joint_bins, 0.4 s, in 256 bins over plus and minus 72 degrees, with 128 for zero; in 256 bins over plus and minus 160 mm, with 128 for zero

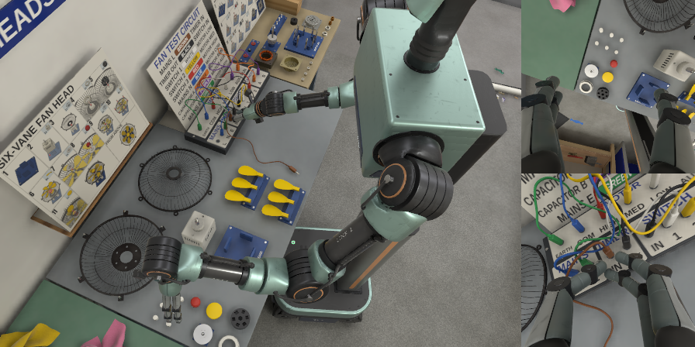R joints -17 11 92 -20 -39 156, 442 -379 883, 60 -32 -74, -66 -71 -22, 3, tips 0 -10 143, 12 18 148, -12 2 142. L joints 25 17 89 17 -114 90, 530 340 1080, 0 0 -100, 0 -100 0, 126, tips 0 75 145, 12 -74 147, -12 -74 147. Torso joints 930. Base. Camera 355 581 2070, -1 -51 -86, -100 -5 5

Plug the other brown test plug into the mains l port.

120 126 161 143 86 66 39 128 125 129 128 126 128 128 134 131 128 128 127 128 128 128 255 128 128 128 128 128 128 128 128 128 128 128 128 128
